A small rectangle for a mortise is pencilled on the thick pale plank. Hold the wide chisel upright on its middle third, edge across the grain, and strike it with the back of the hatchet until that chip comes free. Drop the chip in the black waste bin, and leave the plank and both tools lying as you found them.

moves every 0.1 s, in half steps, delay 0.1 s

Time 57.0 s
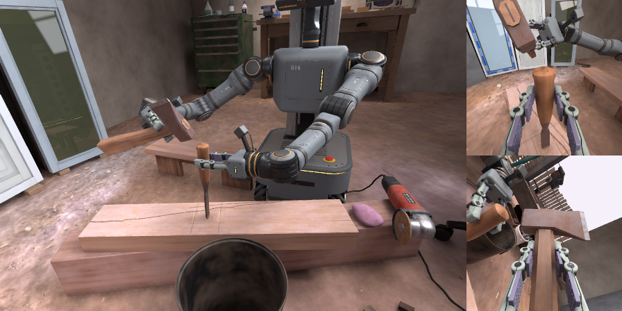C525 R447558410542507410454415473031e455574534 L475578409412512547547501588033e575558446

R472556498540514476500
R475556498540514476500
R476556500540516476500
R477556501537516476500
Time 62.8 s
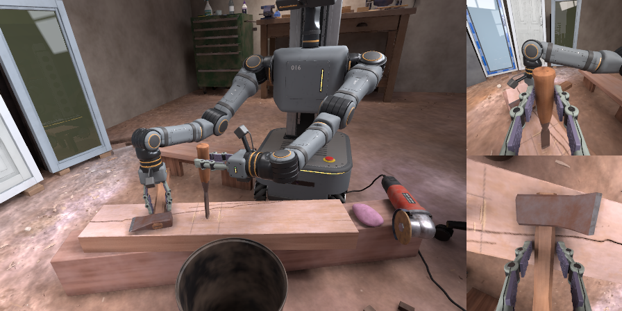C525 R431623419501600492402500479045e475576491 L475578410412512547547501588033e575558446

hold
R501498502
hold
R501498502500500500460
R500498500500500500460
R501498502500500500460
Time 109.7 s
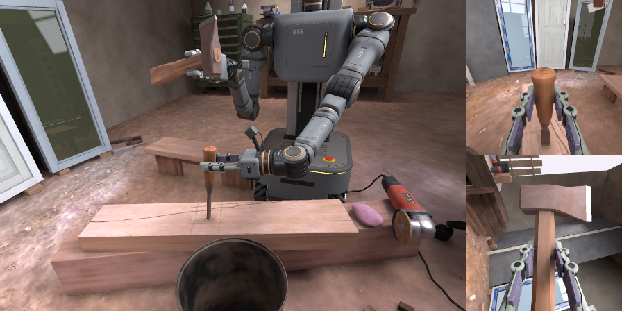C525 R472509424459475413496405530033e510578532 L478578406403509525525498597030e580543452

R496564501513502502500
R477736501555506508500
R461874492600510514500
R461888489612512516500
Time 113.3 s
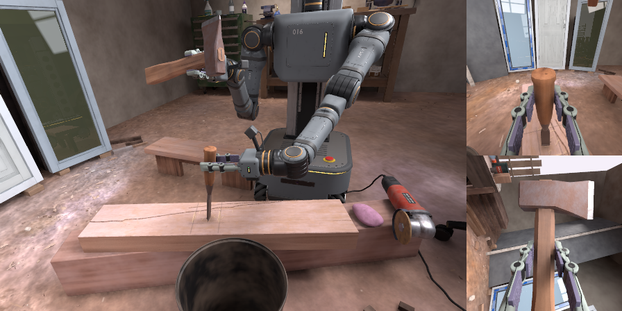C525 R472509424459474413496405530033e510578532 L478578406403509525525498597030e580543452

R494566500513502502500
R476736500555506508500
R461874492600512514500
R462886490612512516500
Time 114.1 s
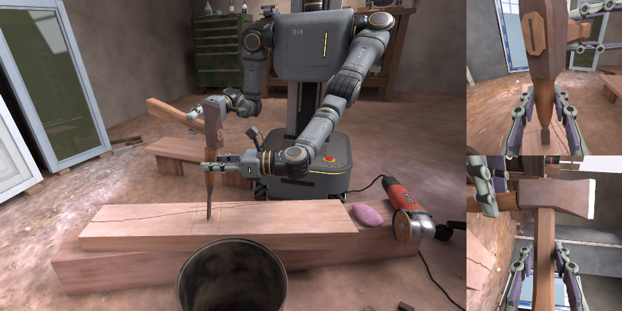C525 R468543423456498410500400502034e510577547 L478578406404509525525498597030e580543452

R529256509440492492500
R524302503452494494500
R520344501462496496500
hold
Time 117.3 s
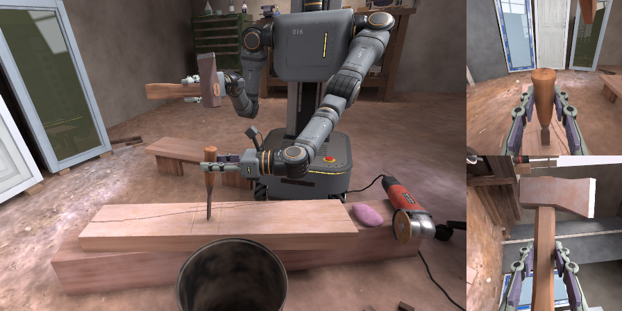C525 R468523424454488412492402518033e509577538 L478578406403509525525499597030e580543452

R518342500465496488500
R513402499478498493500
R496558501511502506500
R479722503548506522500
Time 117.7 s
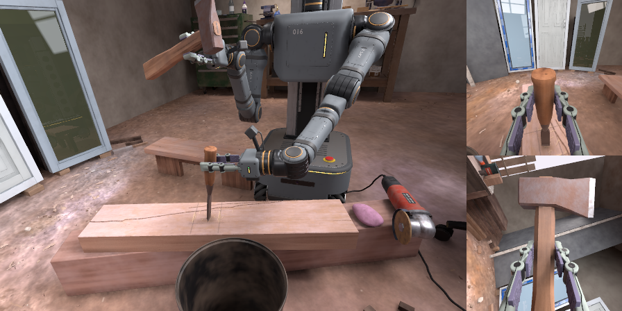C525 R470506423455479413487405530033e511577526 L478578406403509525525499597030e580543452

R466862495588510537500
R468894491605510544500
R487694498552504521500
R509432513478496487500
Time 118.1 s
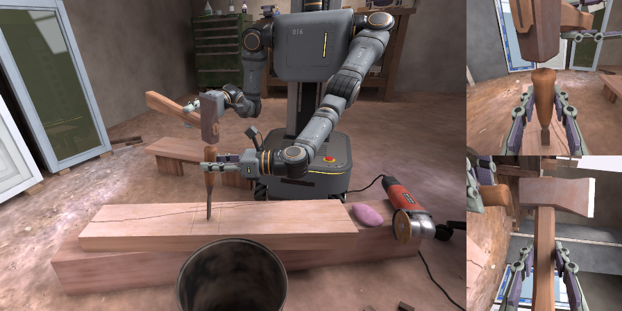C525 R466556422451506413508401489038e515577546 L479578406403509524524499597031e580543452

R517290520445492471500
R525226513435492471500
R528250508442492476500
R525294502455494481500
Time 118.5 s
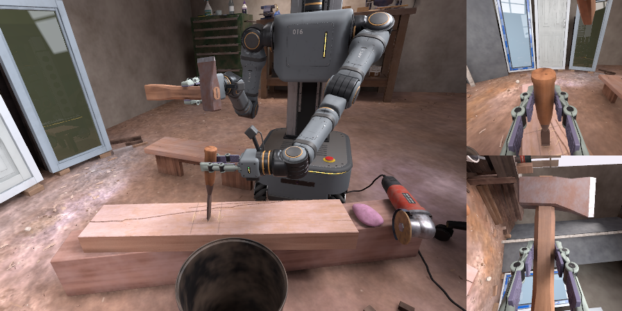C525 R468523424454488412492402517033e508577538 L478578406403509525525499597030e580543452

R518338500463496487500
R513390499474498491500
R497540500507502505500
R480706504544504520500
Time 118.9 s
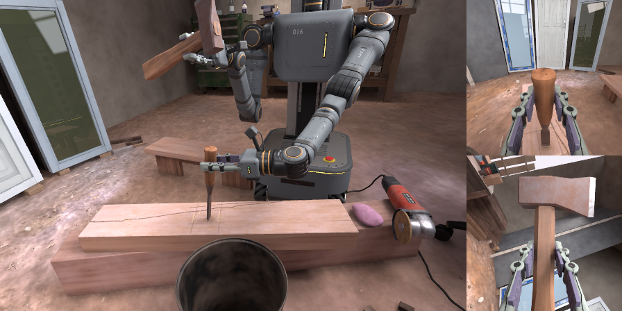C525 R470504423454478414486406531033e511577525 L478578406403509525525499597030e580543452

R468852496585508537500
R467902489607510544500
R485718498559506523500
R508456512484498490500
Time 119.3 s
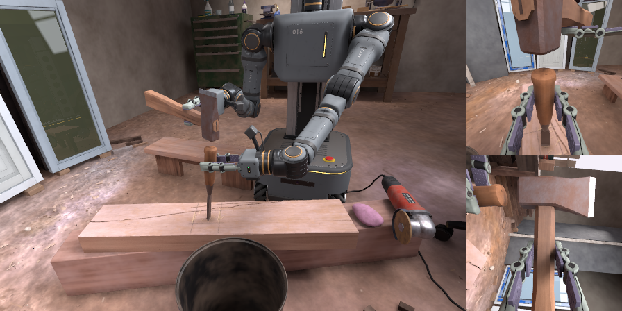C525 R465556421451506413507401489037e514577545 L479578406403509524524499597031e580543452

R518300521447492472500
R525228513437492473500
R528246508442492476500
R525290502452494481500
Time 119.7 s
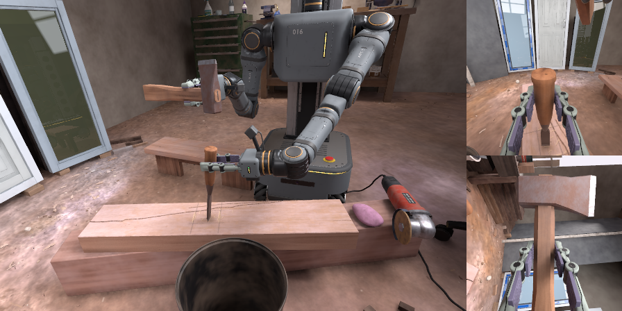C525 R468524424454489412493402516033e509577538 L478578406403509525525499597030e580543452

R520336501461496486500
R516380500472498490500
R498524501503500503500
R481690503540504518500
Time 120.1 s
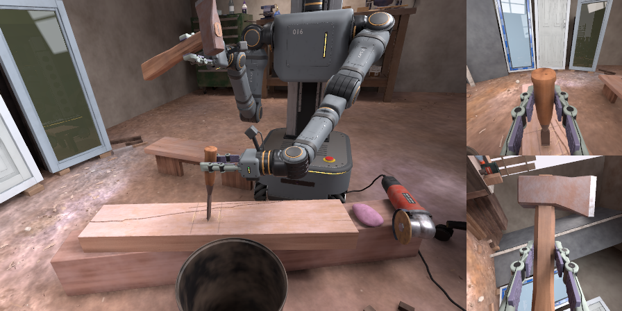C525 R470505424454478414487406531033e512577525 L478578406403509525525499597030e580543452

R468840496581508535500
R465906490609510546500
R483742496568506526500
R506480510491498492500
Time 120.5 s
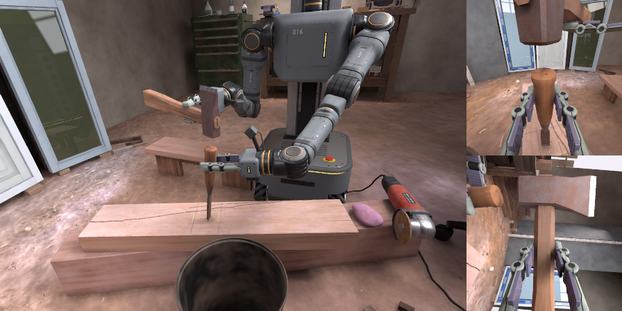C525 R465556422451507413507401488037e514577545 L478578406403509525524499597031e580543452

R519306518448494474500
R523234514434492473500
R526242509439492476500
R524286503450494480500
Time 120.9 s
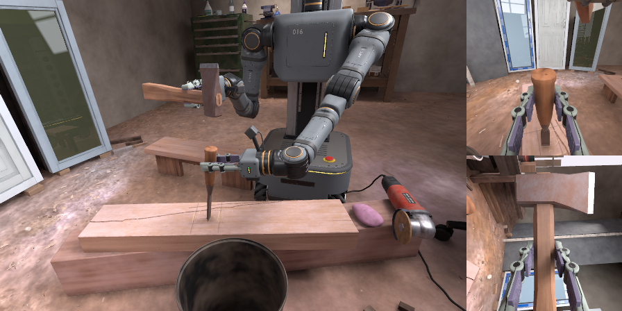C525 R468530424454492412495401512033e510577543 L478578406403509525525499597030e580543452

R521330500461496486500
R517372498470496489500
R501508502500500503500
R481674503536504517500
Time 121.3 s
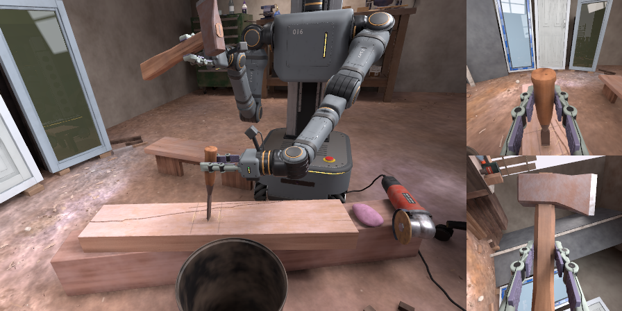C525 R471504423454478414487406531033e512577525 L478578406403509525525499597030e580543452

R469828498577508534500
R464908489607510544500
R482766494573506529500
R504506510499500496500
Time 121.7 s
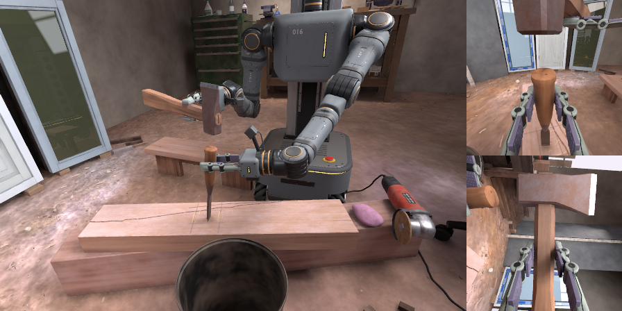C525 R466554421452501412510401493034e514577546 L478578406403509524524498597031e580544452

R513326521462496469500
R519240515441492469500
R526238509442492473500
R524282503452494478500
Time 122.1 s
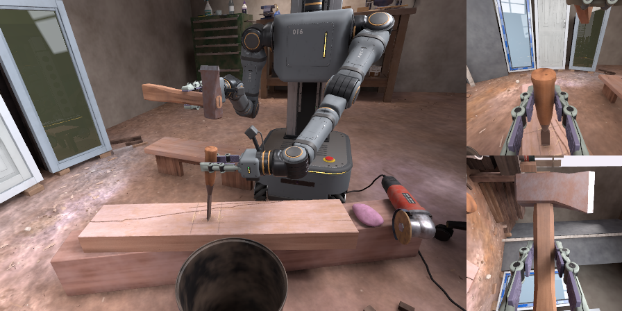C525 R468526424454489412494401515033e508577540 L478578406403509525525499597030e580543452

R521326500461496483500
R517364498468496488500
R504490502496500501500
R484658503532502515500
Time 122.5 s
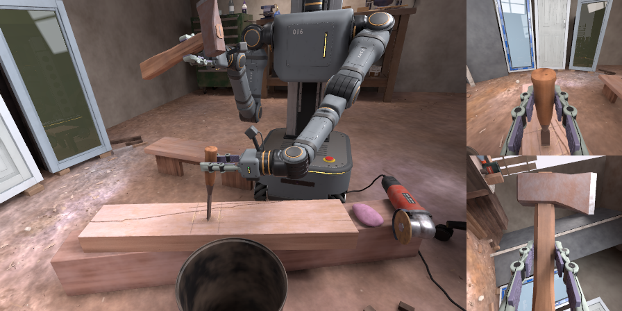C525 R470504424454478414487406531033e512577524 L478578406403509525525499597030e580543452

R469816498573508532500
R464906489605510544500
R479790494
R502532509507500499500
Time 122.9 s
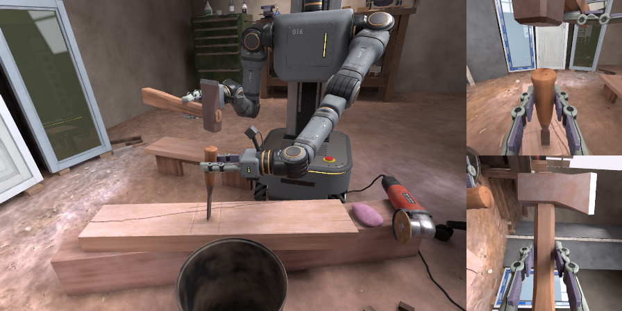C525 R466555422452503412509401492035e514577546 L478578406403509524524498597031e580544452

R513372521469496477500
R510348518465494478500
R509394511475496487500
R504460505
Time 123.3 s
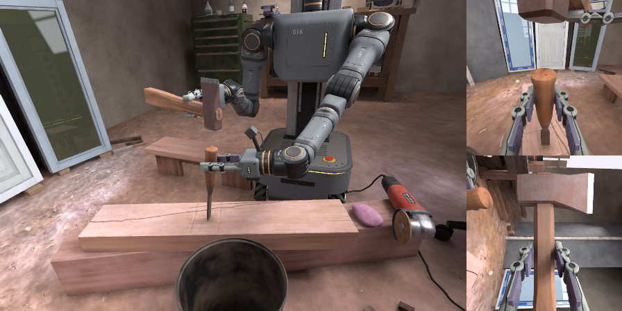C525 R467539424454497411499400505033e508577546 L478578406403509525525499597030e580543452

hold
hold
R502510499501500504500
R499530496504500510500
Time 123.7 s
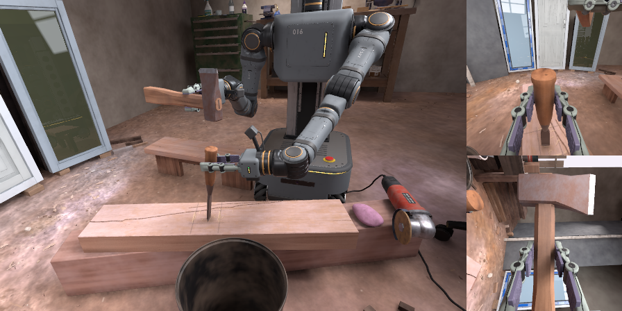C525 R467538424454496411499400505033e508577546 L478578406403509525525499597030e580543452

R498556491512502516500
R498566491513502521500
R499560493512502516500
R499542496506502510500
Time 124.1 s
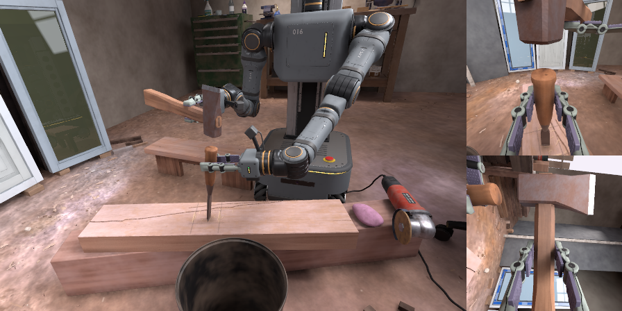C525 R466549423453498412509400497033e512577547 L478578406403509525525499597030e580543452

R499526498
R498516501
R500514503
R501508502
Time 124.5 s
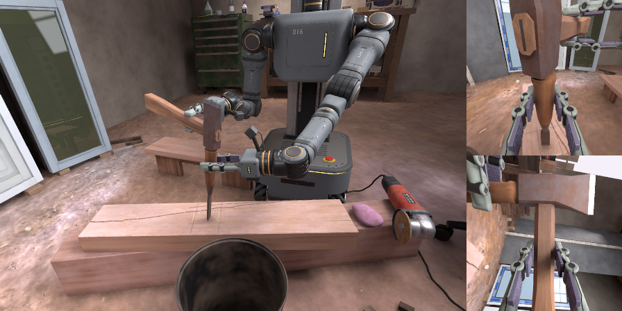C525 R466553423453499412512401495033e513577548 L478578406403509525525499597030e580543452

R501504502
hold
hold
hold
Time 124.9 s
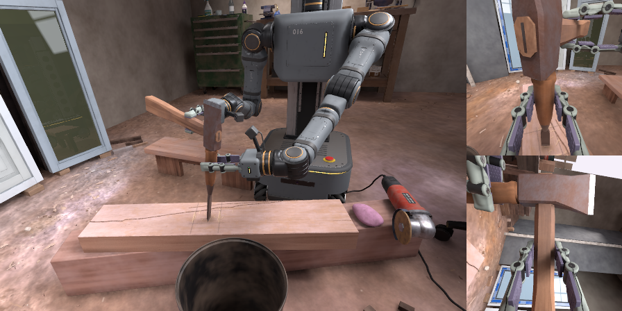C525 R466554423453498412511401497033e513577549 L478578406403508524524499597030e580543452

L501498504500500500510
L501498504502500499507
hold
hold
hold
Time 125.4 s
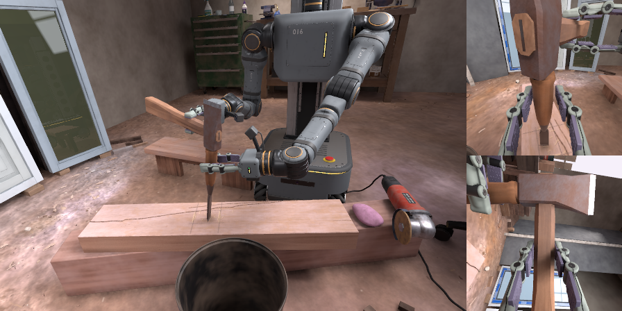C525 R466554423453498412510401497033e513577549 L478579407403509524524498597037e580544453

hold
hold
R494500502502500499500
R487500503500500497500
R483502504502500496500
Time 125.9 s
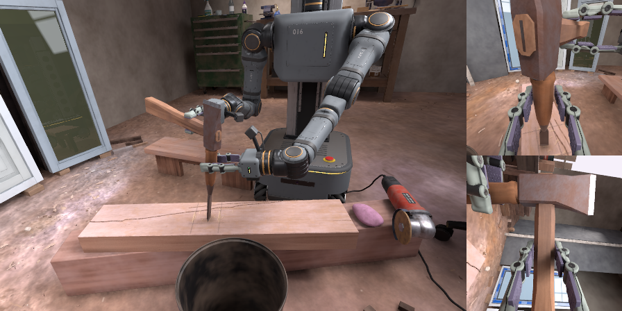C525 R465554423453498412509400498033e511576549 L478579407403509524524498597037e580544453

R481502506500500494500
R481502506
R484502506500502497500
R488500505502502499500
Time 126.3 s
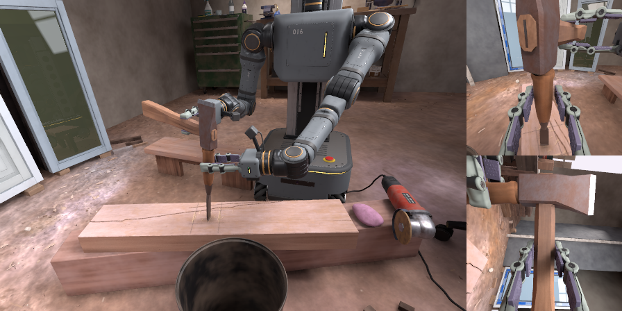C525 R462555423453499412505400499033e506575551 L478579407403509524524498597037e580544453

hold
hold
L501496502498500501462
hold
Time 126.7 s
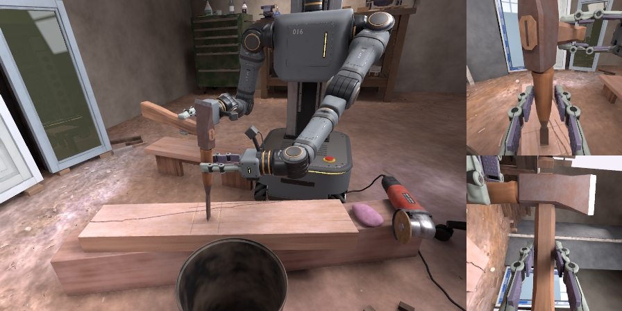C525 R461555424453499412504400499033e504575551 L478579407403509524524498597037e580544453

hold
hold
hold
hold
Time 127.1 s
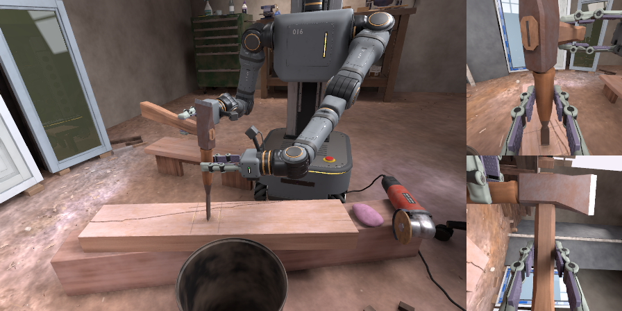C525 R461555424453499412504400499033e504575551 L478579406403509524524499597031e580544453

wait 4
R505462503493500498500 L501498502
R510420505483500496500 L501500502
R516354510469500492500
R522306513455502488500
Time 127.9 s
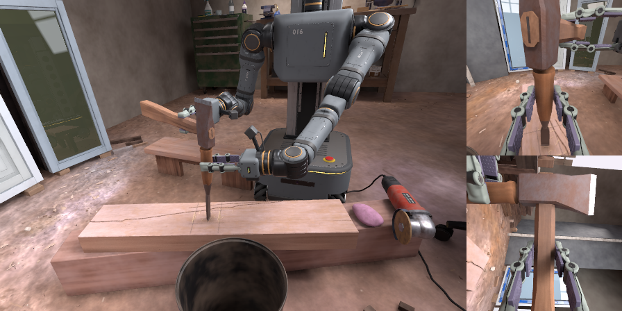C525 R462549424452497412503400502033e502575550 L478578406403509525525499597031e580543452

R524280516448502486500
R526276517447504485500
R523302517453502488500
R516368515468502491500
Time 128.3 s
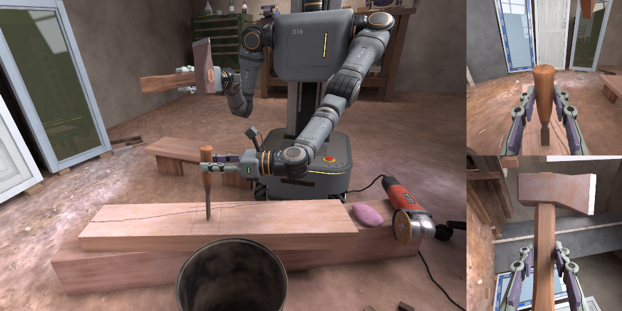C525 R464520426450481415497403523033e503576541 L478579406403508525525499597031e580543452

R499542508507502499500
R484724500552506508500
R473870487597508517500
R476890481611508520500
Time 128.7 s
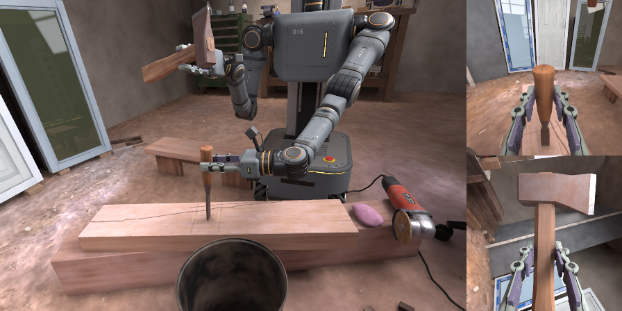C525 R464525427448485416497402519033e509577545 L478579406403509525525499597031e580543452

R492674497549504508500
R512416516472496492500
R517280525440494489500 L500500503502500499500
R521230519431492491500
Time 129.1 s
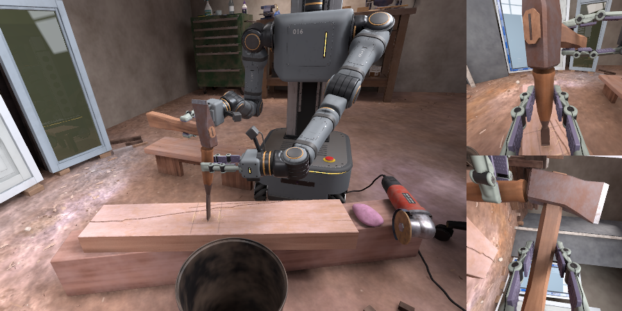C525 R463550426446501416500400499036e510576548 L478579406403508525525499597031e580543452

R522260510440494489500
R518302506451496492500
R514344504462498493500
R510404502476498497500
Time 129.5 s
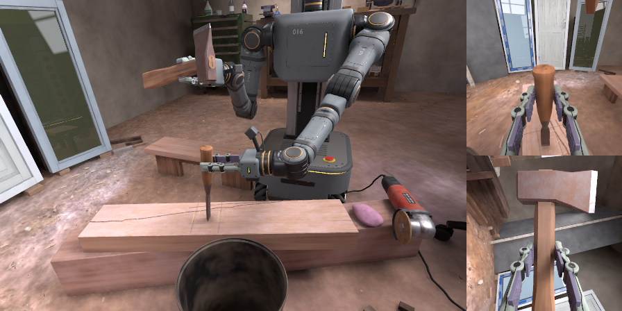C525 R466512428448477418494405530033e508577534 L478579406403508525525499597031e580543452

R497566500514500504500
R483736496555504511500
R471874485598508518500
R473890481611508518500 L503500503
